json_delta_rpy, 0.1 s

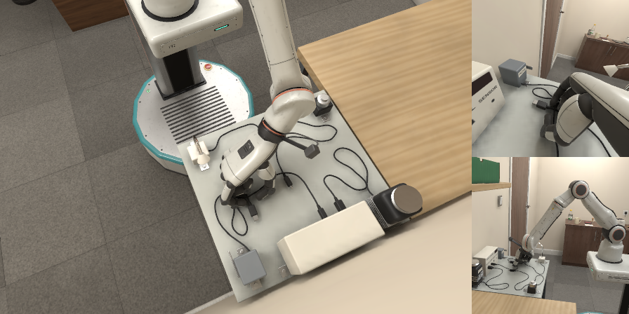R 683 -49 799, 42 -5 -91, -11 -99 0, 11, tips 25 43 155, 25 90 157, 9 61 105, -14 57 94, -30 55 84. Base. Camera 828 -164 1537, -34 17 -92, 45 89 0

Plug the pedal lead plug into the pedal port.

{"arm": {"position": {"x": -0.1, "y": -0.2, "z": 3.5}}}
